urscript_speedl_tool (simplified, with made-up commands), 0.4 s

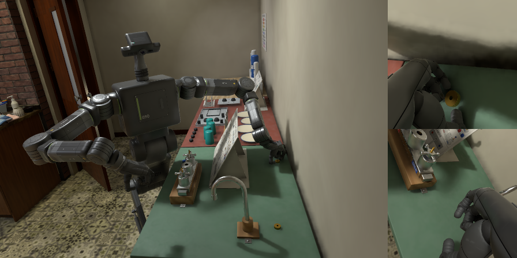R -256 544 846, 0 100 0, 88 0 48, 23, tips 16 21 107, 17 73 108, 6 44 74, -10 40 66, -21 39 60. L 373 751 1294, 0 100 0, -83 0 -56, 23, tips 17 -21 106, 17 -73 108, 6 -44 74, -10 -41 66, -21 -39 60. Base. Camera 747, -4 36 93, 99 11 0

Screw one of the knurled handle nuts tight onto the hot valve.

right: speedl(in_tool([0.000, 0.000, 0.000, 0.00, 0.00, 0.00]), a=5)
right: rq_move(194)
right: set_thumb([0.000, 0.000, 0.000])
right: set_index([0.000, 0.000, 0.000])
right: set_middle([0.000, 0.000, 0.000])
right: set_ring([0.000, 0.000, 0.000])
right: set_little([0.000, 0.000, 0.000])
left: speedl(in_tool([-0.001, 0.000, 0.001, 0.00, 0.00, 0.00]), a=5)
left: rq_move(215)
left: set_thumb([0.002, -0.012, 0.001])
left: set_index([0.000, 0.013, 0.000])
left: set_middle([0.000, 0.000, 0.000])
left: set_ring([0.000, 0.000, 0.000])
left: set_little([0.000, 0.000, 0.000])
set_base([0.000, 0.000, 0.000])
